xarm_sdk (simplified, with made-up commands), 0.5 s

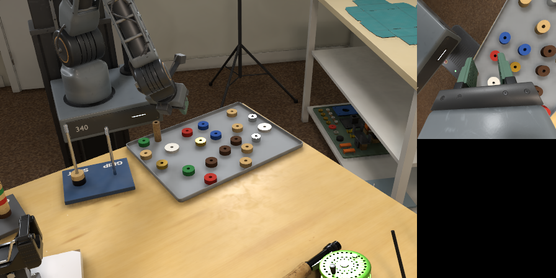R 309 204 111, -51 40 -76, 62 79 0, 42. Base. Camera 1396 -92 729, -79 28 -55, 36 93 -4
arm.set_servo_cartesian([309.2, 203.6, 110.6, -179.6, -40.4, 141.7])
arm.set_gripper_position(379)
base.move(0.0, 0.0, 0.0)

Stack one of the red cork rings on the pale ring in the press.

arm.set_servo_cartesian([298.2, 236.1, 67.0, -180.6, -40.6, 142.6])
